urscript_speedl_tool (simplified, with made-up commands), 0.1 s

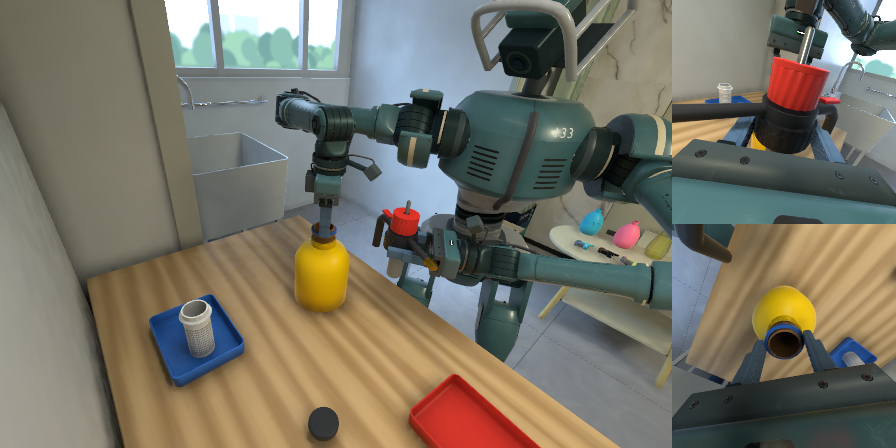R 2 334 579, -1 100 0, -5 0 -100, 53. L 147 345 542, -97 0 24, 24 0 97, 66. Base. Camera 534, 4 50 87, 100 -7 0

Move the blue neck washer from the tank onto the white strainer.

right: speedl(in_tool([0.011, -0.001, 0.020, 0.00, 0.00, 0.00]), a=5)
right: rq_move(142)
left: speedl(in_tool([0.000, 0.000, 0.000, 0.00, 0.00, 0.00]), a=5)
left: rq_move(123)
set_base([0.000, 0.000, 0.00])
